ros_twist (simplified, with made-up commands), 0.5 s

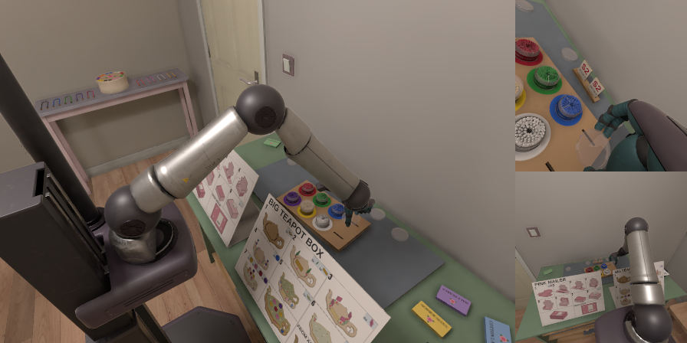R 659 -105 101, 0 0 -100, 89 46 0, 48, tips 15 15 124, 24 78 125, 6 76 125, -10 43 56, -22 42 51. Base. Camera 113 -509 816, 36 70 -62, 86 -50 -7

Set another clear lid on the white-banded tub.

twist: {linear: {x: -0.075, y: 0.107, z: -0.036}, angular: {x: 0.00, y: 0.01, z: 0.30}}
gripper: {position: 0.033}
thumb: {thumb_x: 0.000, thumb_y: 0.000, thumb_z: 0.000}
index: {index_x: 0.000, index_y: 0.000, index_z: 0.000}
middle: {middle_x: 0.000, middle_y: 0.000, middle_z: 0.000}
ring: {ring_x: 0.000, ring_y: 0.000, ring_z: 0.000}
little: {little_x: 0.000, little_y: 0.000, little_z: 0.000}
cmd_vel: {linear: {x: 0.000, y: 0.000}, angular: {z: 0.000}}
